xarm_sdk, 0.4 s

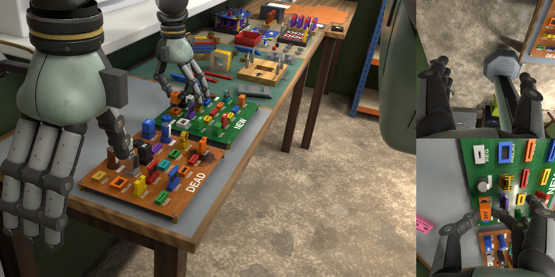R 557 -309 58, -8 0 -100, -100 2 8, 13, tips 0 -16 144, 23 78 144, 0 14 146, -23 77 145. L 399 269 216, 0 0 -100, 0 -100 0, 126, tips 0 76 145, 23 -74 147, 0 -74 147, -23 -74 147. Base. Camera 179 535 471, 27 -82 -51, -93 -36 8
right.set_servo_cartesian([556.5, -309.4, 58.2, 175.4, -0.2, -91.3])
right.set_gripper_position(85)
right.move_thumb(0.0, -16.1, 143.5)
right.move_index(23.0, 78.1, 144.5)
right.move_middle(0.0, 14.3, 145.7)
right.move_ring(-23.0, 77.4, 145.1)
left.set_servo_cartesian([399.4, 268.9, 215.9, -180.0, 0.2, 0.0])
left.set_gripper_position(850)
left.move_thumb(0.0, 75.7, 144.9)
left.move_index(23.0, -74.0, 146.6)
left.move_middle(0.0, -74.0, 146.6)
left.move_ring(-23.0, -74.0, 146.6)
base.move(0.0, 0.0, 0.0)

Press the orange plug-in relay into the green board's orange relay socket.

right.set_servo_cartesian([557.0, -309.0, 51.7, 175.6, -0.3, -91.3])
right.set_gripper_position(0)
right.move_thumb(0.0, 14.9, 125.4)
right.move_index(23.0, 78.2, 144.4)
right.move_middle(0.0, -29.7, 114.1)
right.move_ring(-23.0, 77.1, 145.2)
left.set_servo_cartesian([398.8, 269.2, 216.0, -180.0, 0.1, 0.0])
